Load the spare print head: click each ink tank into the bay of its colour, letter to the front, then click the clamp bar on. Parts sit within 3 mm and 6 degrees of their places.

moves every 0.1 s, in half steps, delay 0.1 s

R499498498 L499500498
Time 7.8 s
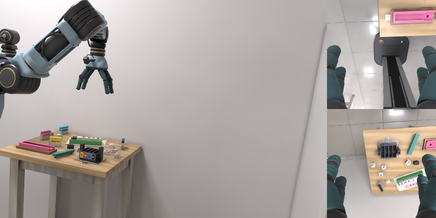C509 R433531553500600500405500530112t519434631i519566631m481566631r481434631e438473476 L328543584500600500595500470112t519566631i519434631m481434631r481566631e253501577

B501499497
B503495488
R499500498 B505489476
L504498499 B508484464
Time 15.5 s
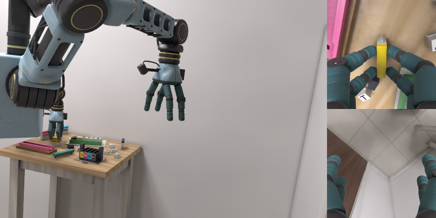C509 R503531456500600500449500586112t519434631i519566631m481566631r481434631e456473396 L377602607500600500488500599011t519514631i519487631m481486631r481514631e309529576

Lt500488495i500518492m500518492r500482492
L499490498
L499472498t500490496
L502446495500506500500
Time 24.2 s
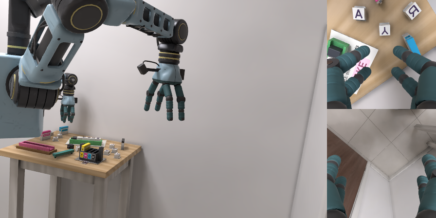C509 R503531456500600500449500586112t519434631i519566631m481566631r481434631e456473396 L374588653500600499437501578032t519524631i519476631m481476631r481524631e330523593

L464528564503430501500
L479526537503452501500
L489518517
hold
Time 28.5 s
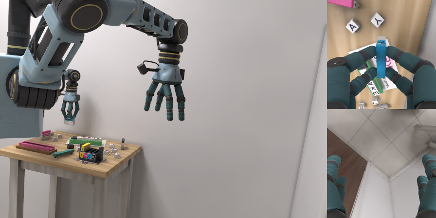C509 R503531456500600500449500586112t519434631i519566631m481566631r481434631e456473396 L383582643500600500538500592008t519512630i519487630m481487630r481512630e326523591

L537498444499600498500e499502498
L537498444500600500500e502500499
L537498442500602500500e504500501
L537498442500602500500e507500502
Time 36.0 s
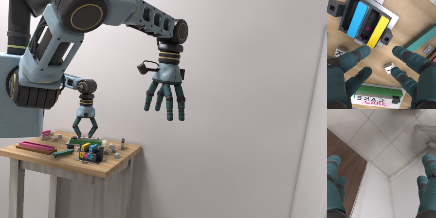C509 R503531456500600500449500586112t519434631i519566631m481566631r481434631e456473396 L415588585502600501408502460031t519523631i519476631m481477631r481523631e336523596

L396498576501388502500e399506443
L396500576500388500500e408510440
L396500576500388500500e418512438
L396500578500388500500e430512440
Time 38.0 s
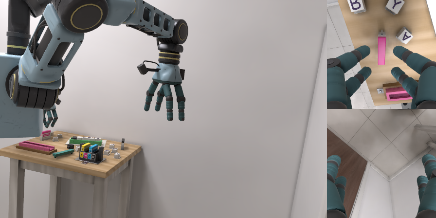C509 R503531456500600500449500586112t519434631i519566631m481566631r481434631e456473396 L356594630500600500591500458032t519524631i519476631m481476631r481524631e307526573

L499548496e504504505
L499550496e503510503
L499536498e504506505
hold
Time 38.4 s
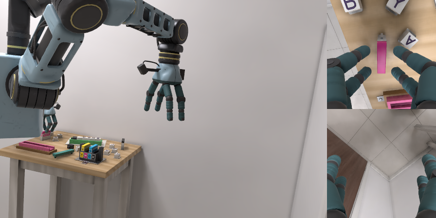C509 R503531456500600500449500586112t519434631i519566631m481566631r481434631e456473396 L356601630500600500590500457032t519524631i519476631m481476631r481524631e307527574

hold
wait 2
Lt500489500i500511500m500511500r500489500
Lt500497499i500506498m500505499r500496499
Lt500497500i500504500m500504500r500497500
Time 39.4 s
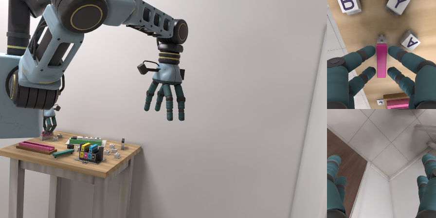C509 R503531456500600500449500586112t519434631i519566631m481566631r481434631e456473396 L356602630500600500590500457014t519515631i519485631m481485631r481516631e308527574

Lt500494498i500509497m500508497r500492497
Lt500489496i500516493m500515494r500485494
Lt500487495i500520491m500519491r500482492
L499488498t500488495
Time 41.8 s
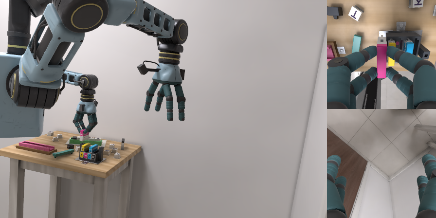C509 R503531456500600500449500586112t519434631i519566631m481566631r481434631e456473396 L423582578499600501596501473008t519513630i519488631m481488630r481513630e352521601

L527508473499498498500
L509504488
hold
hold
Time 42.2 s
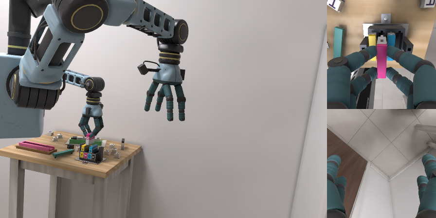C509 R503531456500600500449500586112t519434631i519566631m481566631r481434631e456473396 L427584573500600500597500474008t519513630i519488631m481488630r481513630e357521601

hold
L498504501
L497510499
L497522499
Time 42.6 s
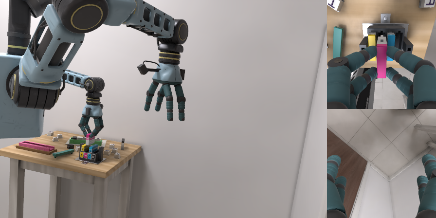C509 R503531456500600500449500586112t519434631i519566631m481566631r481434631e456473396 L427585573500600500597500474008t519513630i519488631m481488630r481513630e357521601

L497532499
L497536499
L497532499
L499528498
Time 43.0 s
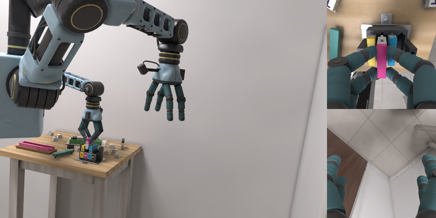C509 R503531456500600500449500586112t519434631i519566631m481566631r481434631e456473396 L427590573500600500597500474008t519513630i519488631m481488630r481513630e357522601

L497524499
L497522499
L497518499
L500512500
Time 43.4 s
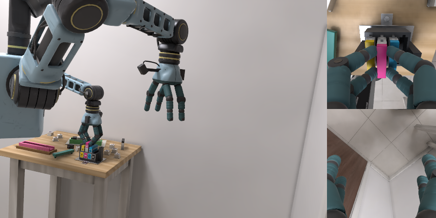C509 R503531456500600500449500586112t519434631i519566631m481566631r481434631e456473396 L427594573500600500597500474008t519512630i519488631m481488630r481513630e358523601

hold
hold
hold
L497504499t500491497i500514494m500512495r500488495
L497498499t500497499i500505498m500504498r500496498
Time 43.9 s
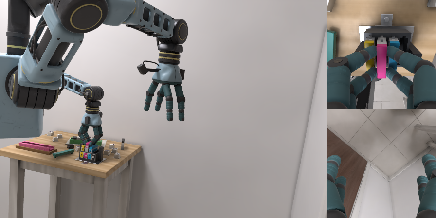C509 R503531456500600500449500586112t519434631i519566631m481566631r481434631e456473396 L427594573500600501597500474008t519512630i519488631m481488630r481513630e358524601

L497494499t500501500i500499500m500499500r500501500
L497488499t500503500i500497500m500497500r500503500
L496476499t500505500i500495500m500495500r500505500
L492466501t500510500i500489500m500489500r500511500
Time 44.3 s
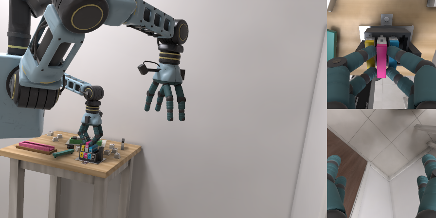C509 R503531456500600500449500586112t519434631i519566631m481566631r481434631e456473396 L427592573500600500597500474014t519516631i519485631m481485630r481516630e357523601

L482468504m500491500r500508500
L470476506i500493500r500506501
L467488508
L470498506501500502500m500499501
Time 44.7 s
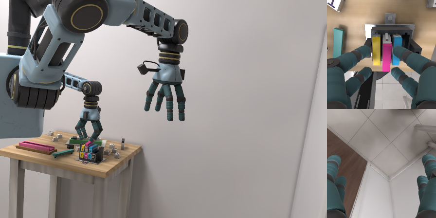C509 R503531456500600500449500586112t519434631i519566631m481566631r481434631e456473396 L424588574500600500597500474032t519524631i519476631m481476630r481524631e352522601

L481506505
L492512501
L497516499
L499520498
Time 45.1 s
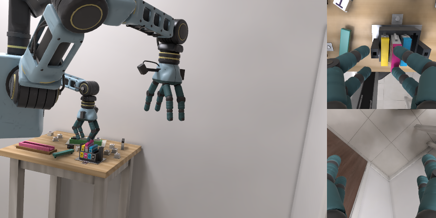C509 R503531456500600500449500586112t519434631i519566631m481566631r481434631e456473396 L422589575500600501596500474032t519523630i519476631m481476631r481524631e351523601

L497526499t500501501
L496530499
L497532499t499502502
L497528499t499502502
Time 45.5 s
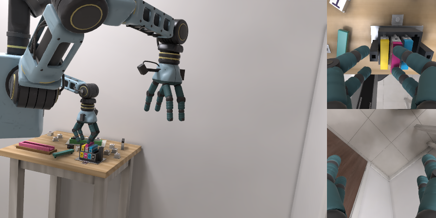C509 R503531456500600500449500586112t519434631i519566631m481566631r481434631e456473396 L422592575500600501597500474031t519523630i519476631m481476631r481524631e351523601

L496530499
L496532499
Lt499504502
L496520499r500502501
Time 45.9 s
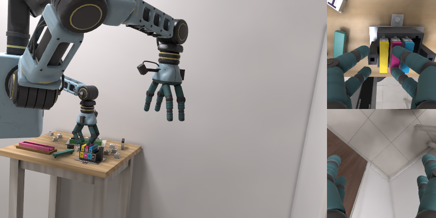C509 R503531456500600500449500586112t519434631i519566631m481566631r481434631e456473396 L422594575502600501597499474030t518522631i519476631m481476631r481522630e351524601

hold
Lt500505501
Lr500503501
Lr500503502
L496512499t500505502r500504502
L496500499t500506502
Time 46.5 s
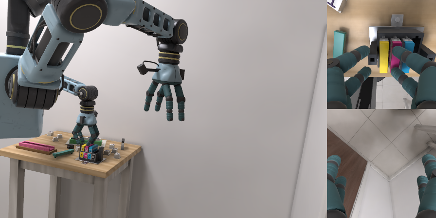C509 R503531456500600500449500586112t519434631i519566631m481566631r481434631e456473396 L422594575502600501597499474031t518523631i519476631m481476631r481523630e351524601

L498490501499496504500
L501480504499486504500r500503502
L509472512501468502500r500501501
Re499500498 L517468524501442502500t500498499r500499499e511486502
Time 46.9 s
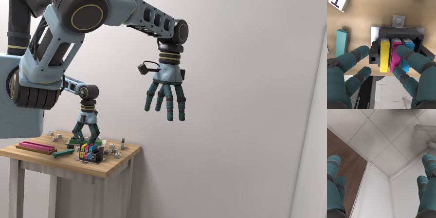C509 R503531456500600500449500586112t519434631i519566631m481566631r481434631e456473396 L422592576500600500598500481036t518528632i519476631m481476631r481526632e351524601

L526472537501420502500t500496499r500498499e518486502
L532480548501406502500r500498499e525490504
L539488554500398500500e527494503
L539494556502396499500e529496502
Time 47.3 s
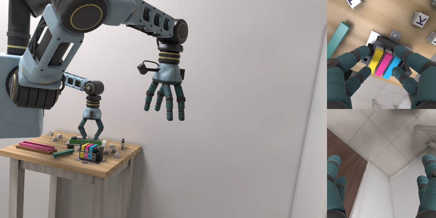C509 R503531456500600500449500586112t519434631i519566631m481566631r481434631e456473396 L427588583499600500595501530033t518525631i519476631m481476631r481525631e354522601

L539496556502394499500
L539498556502394499500
L540498558502394499500
L538500559502394499500
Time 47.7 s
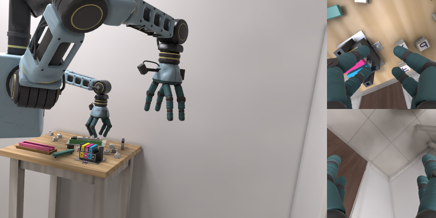C509 R503531456500600500449500586112t519434631i519566631m481566631r481434631e456473396 L434588592499600500561501579033t518524631i519476631m481476631r481525631e359522602

L540500558502394499500
L539500556502394499500
L540498558502394499500e542496500
L540498558502394499500e544496499
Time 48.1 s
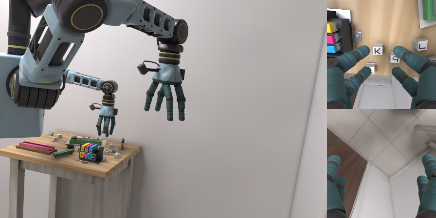C509 R503531456500600500449500586112t519434631i519566631m481566631r481434631e456473396 L441588602499600499505501600033t518524631i519476631m481476631r481525631e365522602

L540498558502394499500e545498496
L539500556502394499500e547502494
L539500556502394499500e549502493
L537500557502394499500e552502492
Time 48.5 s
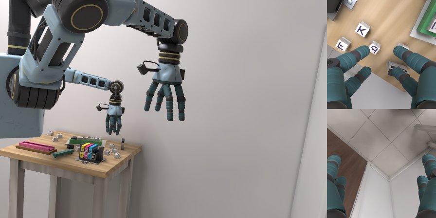C509 R503531456500600500449500586112t519434631i519566631m481566631r481434631e456473396 L448588612499600499446500584033t518524631i519476631m481476631r481524631e373522601

L537502557502394499500e555502489
L538504559502394499500
L539508554502396499500
L535516551504400499500
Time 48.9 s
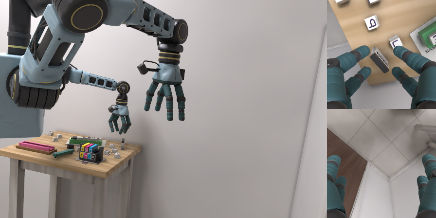C509 R503531456500600500449500586112t519434631i519566631m481566631r481434631e456473396 L454588622499600499408500538033t518524631i519476631m481476631r481524631e382523599

L527522539504412499500
L518526526504430499500
L509522512502454499500
L501514504502476499500
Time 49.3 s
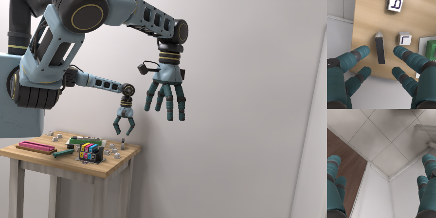C509 R503531456500600500449500586112t519434631i519566631m481566631r481434631e455473396 L458592627500600500400500496033t518524631i519476631m481476631r481524631e389525596

hold
hold
hold
L499498498500500500500
hold
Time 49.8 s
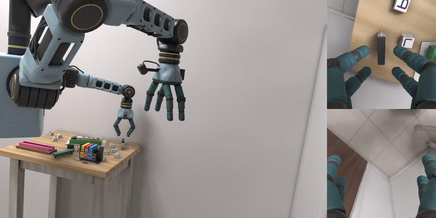C509 R503531456500600500449500586112t519434631i519566631m481566631r481434631e456473396 L458593627500600500400500491033t518524631i519476631m481476631r481524631e389525596

hold
L497516499
L497534499
L497548499
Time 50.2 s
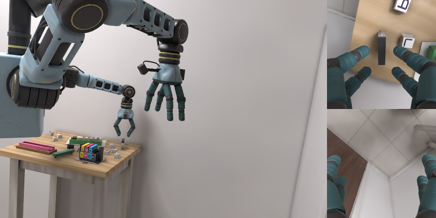C509 R503531456500600500449500586112t519434631i519566631m481566631r481434631e456473396 L459594627500600500400500491033t518524631i519476631m481476631r481524631e390526596

L497550499
L499534498
L497518499
hold
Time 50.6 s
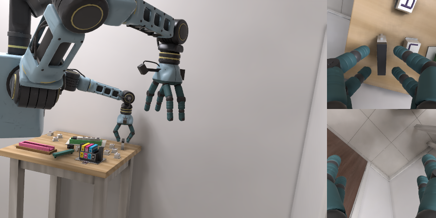C509 R503531456500600500449500586112t519434631i519566631m481566631r481434631e456473396 L459602627500600500400500491033t518524631i519476631m481476631r481524631e391529595

hold
hold
Lt500493500i500506500m500507500r500493500
Lt500497499i500502499m500503499r500497499
Lt500494498i500509498m500510497r500491497
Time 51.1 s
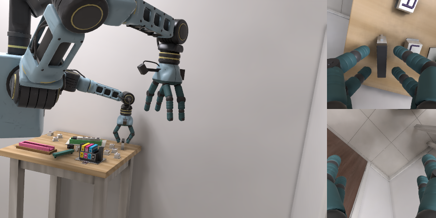C509 R503531456500600500449500586112t519434631i519566631m481566631r481434631e456473396 L459602627500600500400500491028t518521632i519478631m481478631r481522631e391529595

Lt500494500i500505500m500506500r500494500
Lt500496501i500503501m500504501r500496501
Lt500497501i500502501m500502501r500498501
Lt500497500i500504500m500503500r500497500
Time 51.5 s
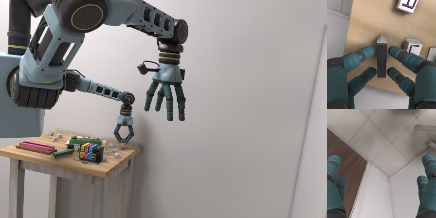C509 R503531456500600500449500586112t519434631i519566631m481566631r481434631e456473396 L459602627500600500400500491017t518516631i519483631m481485631r481516631e391529595

Lt500499500i500503500m500501500r500499500
Lt500494498i500507498m500508497r500492497
Lt500490496i500513495m500515494r500485494
L497496499t500487494i500518492m500519491r500481491
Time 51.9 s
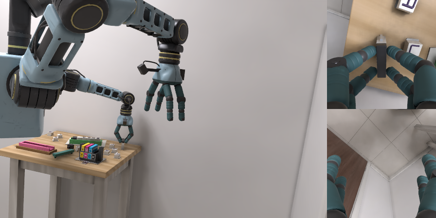C509 R503531456500600500449500586112t519434631i519566631m481566631r481434631e456473396 L459602627500600500400500491011t518513631i519486631m481487631r481514631e391529595

L497480499t500489495r500482492
L497458499
L495432493500510500500
L492416484500526500500
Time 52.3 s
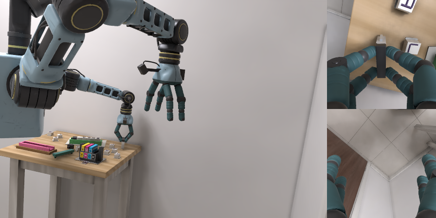C509 R503531456500600500449500586112t519434631i519566631m481566631r481434631e455473396 L459598627500600500400500492009t518512630i519487630m481488630r481512630e390527596

L488420472500554500500
L485436463500578500500
L481452454500594500500
L479464448498602501500
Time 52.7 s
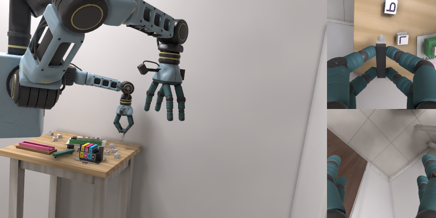C509 R503531456500600500449500586112t519434631i519566631m481566631r481434631e456473396 L457586623500600501403500523009t518512630i519487630m481488630r481512630e384522598

L477476442498604501500
L476484440498604501500
L474490439500604500500e469492507
L473494437500604500500e470492506
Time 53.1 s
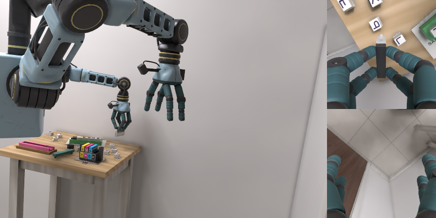C509 R503531456500600500449500586112t519434631i519566631m481566631r481434631e456473396 L454582614500600500432500573009t518512630i519487630m481488630r481512630e377521600

L473496437498602501500e474494505
L473496437498602501500e476498504
L474498439498602501500e480496503
L475500437500604500500e480500503
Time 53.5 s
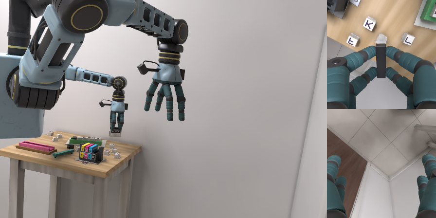C509 R503531456500600500449500586112t519434631i519566631m481566631r481434631e456473396 L449582604500600500485500599009t518512630i519487630m481488630r481512630e372520601

L476500439500604500500
L475498437500604500500
L474498439498604501500
L474498439498604501500
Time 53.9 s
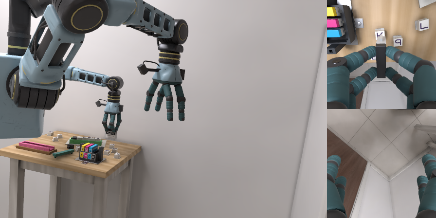C509 R503531456500600500449500586112t519434631i519566631m481566631r481434631e456473396 L446582594501600501543499590009t518512630i519487630m481488630r481512630e369520601

L474498439500602500500
L474500439500602500500
L475500437500602500500e494494500
L475500437498604501500
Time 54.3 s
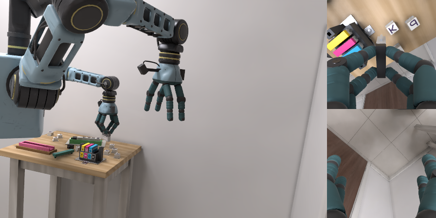C509 R503531456500600500449500586112t519434631i519566631m481566631r481434631e456473396 L442582584501600500586499551009t518512630i519487630m481488630r481512630e367520601

L476502439498602501500
L475504443500596500500
L479506454500580500500
L486508467500562500500
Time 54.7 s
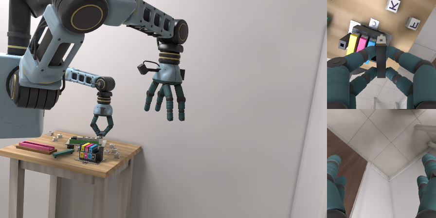C509 R503531456500600500449500586112t519434631i519566631m481566631r481434631e456473396 L438582574500600500600500496009t518512630i519487630m481488630r481512630e367520601

L491506482498538501500
L495504491
Lt500491496i500517491m500518491
hold
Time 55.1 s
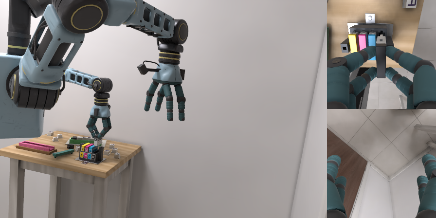C509 R503531456500600500449500586112t519434631i519566631m481566631r481434631e456473396 L437584571500600500597500474009t518512630i519487630m481488630r481512630e367520601

hold
L499504498501500502500
L499510496501502502500
L499524496
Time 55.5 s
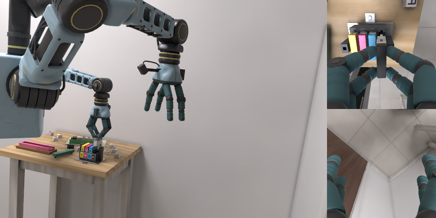C509 R503531456500600500449500586112t519434631i519566631m481566631r481434631e456473396 L437584571499600500597500474009t518512630i519487629m481488630r481513630e367521601

L499534498501502502500
L497536499
L497532499
L497528499
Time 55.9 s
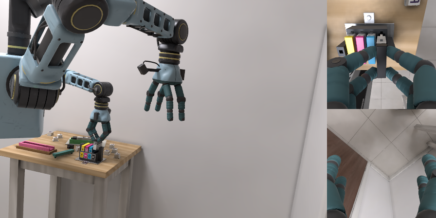C509 R503531456500600500449500586112t519434631i519566631m481566631r481434631e456473396 L437589570498600500596502473009t518512630i519487629m481488630r481513630e368523601

L497524499
L497522499
L497520499
Li500516493
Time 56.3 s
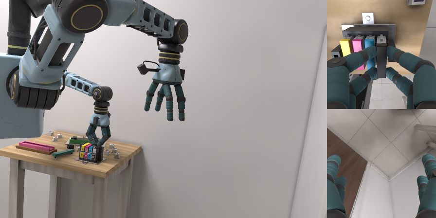C509 R503531456500600500449500586112t519434631i519566631m481566631r481434631e456473396 L437594570498600500596502473008t518512630i519488629m481488630r481513630e369524601

hold
L498506501
hold
hold
L498502501t500493497i500512495m500513494r500487494
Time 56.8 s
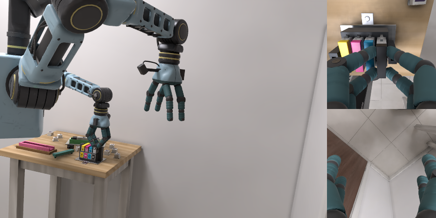C509 R503531456500600500449500586112t519434631i519566631m481566631r481434631e456473396 L437594570498600500596502473008t518512630i519488629m481488630r481513630e369524601

L498498501t500498499i500504498m500505498r500495498
L497494499t500501500i500499500m500499500r500501500
L497488499t500503500i500497500m500497500r500503500
L499476498t500505500i500495500m500495500r500505500
L506468498t500510500i500490500m500490500r500510500
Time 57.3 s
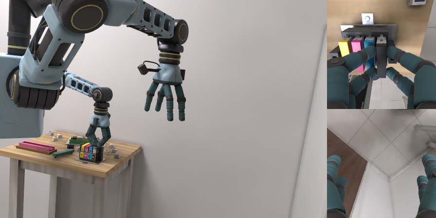C509 R503531456500600500449500586112t519434631i519566631m481566631r481434631e456473396 L437593570498600500596502473013t518515630i519485630m481486630r481515630e369524601

L515468495t500508501i500492501
L526476491m500493501r500506501e531486497
L530488489t500502501
L526498491
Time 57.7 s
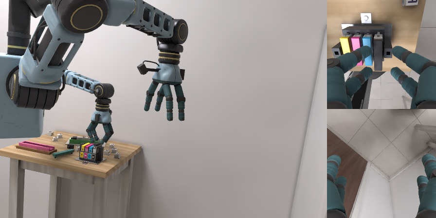C509 R503531456500600500449500586112t519434631i519566631m481566631r481434631e456473396 L440588570498600500596502473030t518523631i519477630m481477631r481524631e372522601

L517506494
L506512498
L500518500
L496524499
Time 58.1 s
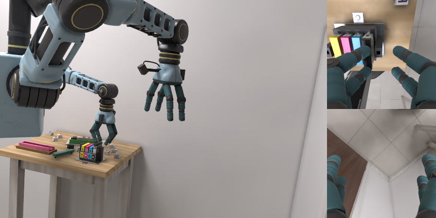C509 R503531456500600500449500586112t519434631i519566631m481566631r481434631e456473396 L443590569498600500596502473031t518524631i519477631m481476631r481524631e375522601

L497528499
L497534499i500498501
L498532501
L496532501
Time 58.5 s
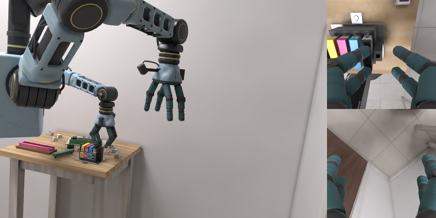C509 R503531456500600500449500586112t519434631i519566631m481566631r481434631e456473396 L443592569498600501596502473030t518524631i519478630m481477630r481524631e376523600

L496530501499502498500i500497502
L498522501m500498501
Li500497502
Lm500498502
